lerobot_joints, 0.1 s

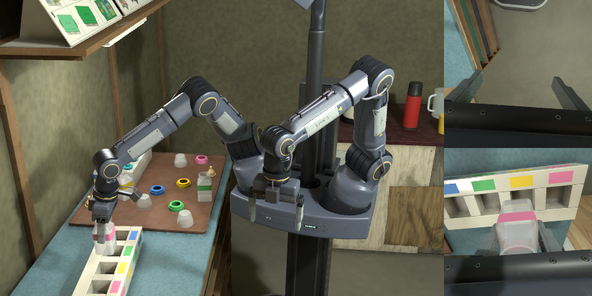R joints -7 47 -55 76 18 54 31, 518 -471 172, 4 -14 -99, 95 32 0, 54. L joints -36 34 -6 89 -15 69 38, 445 15 279, 0 0 -100, 0 100 0, 110. Torso joints 563. Base. Camera 1516 304 988, -84 -34 -41, -37 93 -1
{"right_j1.pos": -7.3, "right_j2.pos": 46.6, "right_j3.pos": -55.4, "right_j4.pos": 76.5, "right_j5.pos": 17.8, "right_j6.pos": 54.2, "right_j7.pos": 31.1, "right_grip.pos": 49, "left_j1.pos": -36.0, "left_j2.pos": 33.9, "left_j3.pos": -5.7, "left_j4.pos": 88.5, "left_j5.pos": -15.0, "left_j6.pos": 69.0, "left_j7.pos": 37.7, "left_grip.pos": 100, "t1.pos": 562.8, "forward.pos": 0.0, "left.pos": 0.0, "turn_left.pos": 0.0}

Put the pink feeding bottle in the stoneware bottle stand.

{"right_j1.pos": -6.0, "right_j2.pos": 53.7, "right_j3.pos": -55.1, "right_j4.pos": 65.1, "right_j5.pos": 21.1, "right_j6.pos": 59.7, "right_j7.pos": 34.8, "right_grip.pos": 45, "left_j1.pos": -36.0, "left_j2.pos": 33.9, "left_j3.pos": -5.7, "left_j4.pos": 88.5, "left_j5.pos": -15.0, "left_j6.pos": 69.0, "left_j7.pos": 37.7, "left_grip.pos": 100, "t1.pos": 562.7, "forward.pos": 0.0, "left.pos": -0.1, "turn_left.pos": 0.0}
